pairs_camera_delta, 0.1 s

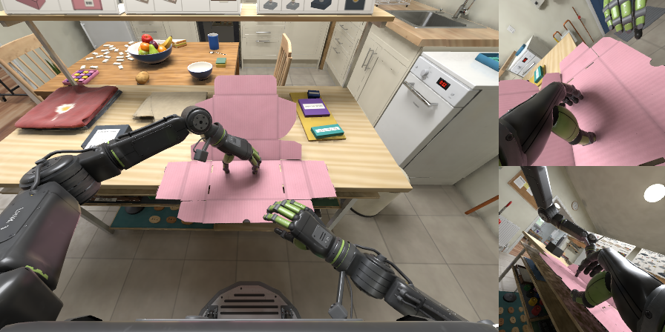R 62 147 479, -65 0 76, -47 -78 -41, 41, tips 15 19 124, 21 75 125, 4 75 125, -12 76 122, -27 78 109. L -28 14 621, 1 63 78, -100 3 -1, 73, tips 15 -2 124, 21 -91 125, 4 -90 125, -12 -92 122, -27 -91 109. Base. Head 0 50. Camera 1301, 0 -64 -76

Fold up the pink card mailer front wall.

R: position x=-12 y=+14 z=+21 rotation rx=+3.3 ry=-0.9 rz=+5.8 grip=-1 thumb thumb_x=+0 thumb_y=+1 thumb_z=+0 index index_x=+0 index_y=-1 index_z=+0 middle middle_x=+0 middle_y=-1 middle_z=+0 ring ring_x=+0 ring_y=+0 ring_z=+0 little little_x=+0 little_y=+0 little_z=+0 | L: position x=-2 y=+8 z=+8 rotation rx=-0.4 ry=+0.3 rz=-0.3 grip=-2 thumb thumb_x=+1 thumb_y=-3 thumb_z=+1 middle middle_x=-1 middle_y=-2 middle_z=+1 ring ring_x=+0 ring_y=-1 ring_z=+0 little little_x=-1 little_y=-1 little_z=-1 | base forward=+0 left=+0 turn_left=+0.0
